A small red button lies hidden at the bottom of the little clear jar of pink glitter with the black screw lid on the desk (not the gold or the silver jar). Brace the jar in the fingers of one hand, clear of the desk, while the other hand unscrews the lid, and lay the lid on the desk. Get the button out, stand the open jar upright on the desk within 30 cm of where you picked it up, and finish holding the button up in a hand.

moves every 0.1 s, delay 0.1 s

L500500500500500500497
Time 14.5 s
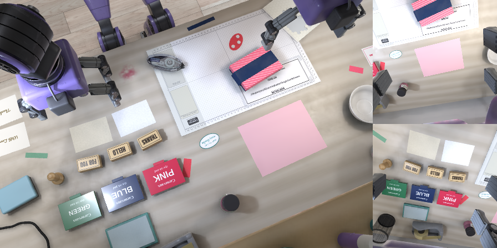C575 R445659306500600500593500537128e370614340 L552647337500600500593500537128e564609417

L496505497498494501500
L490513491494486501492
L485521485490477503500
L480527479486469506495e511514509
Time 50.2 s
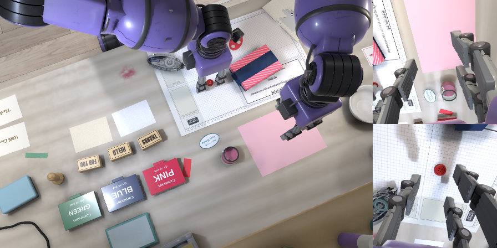C575 R511714344500600500535500406044e436615338 L559693308500600500545500410058e559633393

hold
R501506498500500500497
R501511496500500500492
R501515496
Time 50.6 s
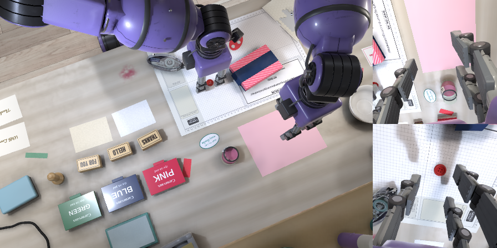C575 R511715344500600500535500406044e436616338 L559693308500600500544500410058e558633393

R502514497500500500491
R501512499
R500508499499500500478
hold
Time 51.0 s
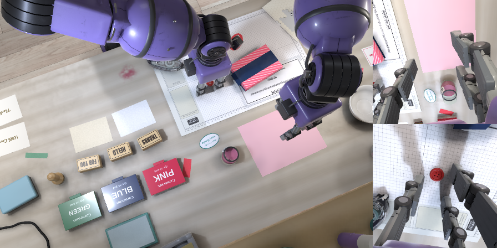C575 R512721342500600500535500406034e438620337 L559693308500600500544500410058e558633392

hold
R500501500
R500500500
R500494500
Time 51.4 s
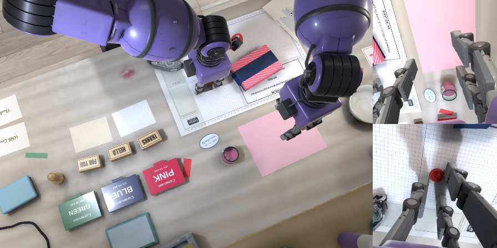C575 R512721342500600499535499406019e438620337 L559693308500600500544500410058e558633393

R500486500
R499476500
R498468500
R496459499501500500500e487479505
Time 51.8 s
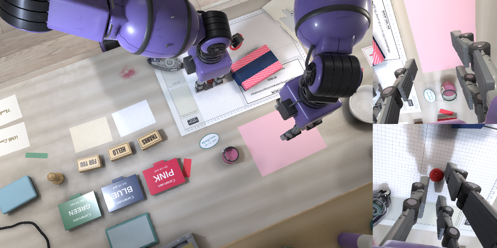C575 R512715342500600499535499406019e436617338 L559693308500600500544500410058e558633392

R494452497e484476506
R493447497e480485501
R491444497e478493497
R491447496e481496497
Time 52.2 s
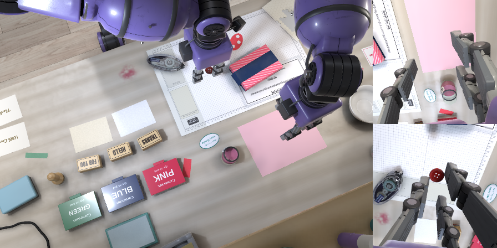C575 R509695341501600500535500406019e428608339 L559693308500600500544500410058e558633393

R492450496e485499497
R493460497e490498499
R495471498e495498500
R498484499e498501499
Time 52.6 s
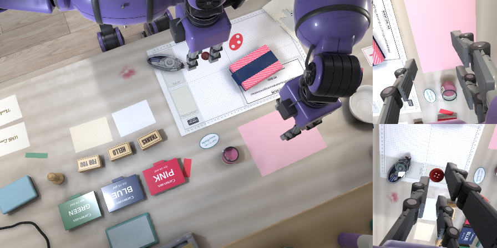C575 R506673340500600500535500406019e421607338 L559693308500600500544500410058e558633393

hold
hold
hold
R500500500
